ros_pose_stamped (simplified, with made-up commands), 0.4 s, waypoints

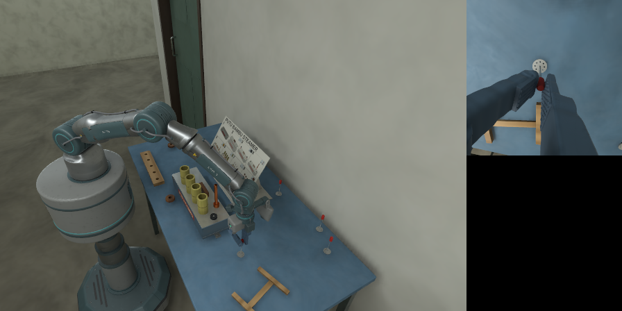R 487 -534 86, 0 -1 -100, 100 5 0, 10. Base. Camera 113 -1123 1009, 39 70 -60, 88 -47 1
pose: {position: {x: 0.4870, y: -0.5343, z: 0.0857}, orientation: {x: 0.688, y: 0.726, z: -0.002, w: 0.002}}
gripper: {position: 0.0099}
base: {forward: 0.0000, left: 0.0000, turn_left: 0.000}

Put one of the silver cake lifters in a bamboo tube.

pose: {position: {x: 0.4848, y: -0.5307, z: 0.1388}, orientation: {x: 0.688, y: 0.726, z: -0.002, w: 0.002}}
gripper: {position: 0.0005}
